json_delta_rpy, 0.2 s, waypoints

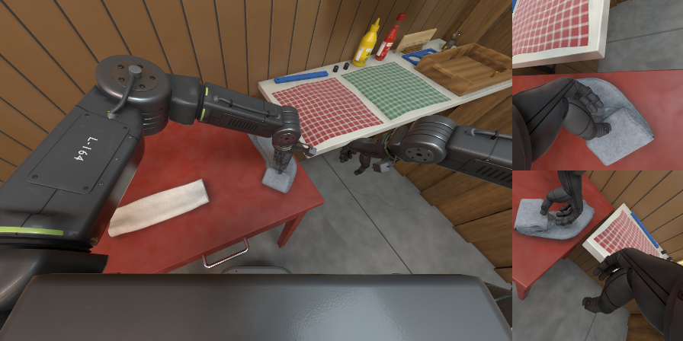R 424 -275 904, -8 -4 -100, 90 42 -9, 39, tips 12 14 104, 18 65 105, 3 66 106, -10 66 102, -24 68 92. L 458 -88 839, -36 17 -92, -84 37 40, 27, tips 12 -20 105, 18 -59 105, 3 -59 105, -11 -59 102, -23 -61 92. Base. Head 0 57. Camera 124 -2 1347, 54 0 -84, 0 -100 0

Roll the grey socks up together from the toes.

{"right": {"thumb": {"thumb_x": 0.1, "thumb_y": -0.2, "thumb_z": 0.0}, "index": {"index_x": 0.0, "index_y": 0.2, "index_z": 0.0}, "middle": {"middle_x": 0.0, "middle_y": 0.1, "middle_z": 0.0}, "ring": {"ring_x": 0.0, "ring_y": 0.2, "ring_z": 0.0}, "little": {"little_x": 0.0, "little_y": 0.2, "little_z": 0.0}}, "left": {"position": {"x": 0.0, "y": 0.4, "z": 19.8}, "rotation": {"roll": -3.3, "pitch": -7.5, "yaw": 0.3}, "grip": 0.44, "thumb": {"thumb_x": 0.0, "thumb_y": 4.2, "thumb_z": 0.0}, "index": {"index_x": 0.0, "index_y": -3.1, "index_z": -0.1}, "middle": {"middle_x": 0.0, "middle_y": -3.6, "middle_z": 0.0}, "ring": {"ring_x": 0.0, "ring_y": -3.0, "ring_z": 0.0}, "little": {"little_x": 0.0, "little_y": -3.0, "little_z": -1.0}}, "head": {"pan": 0.1, "tilt": 0.0}}
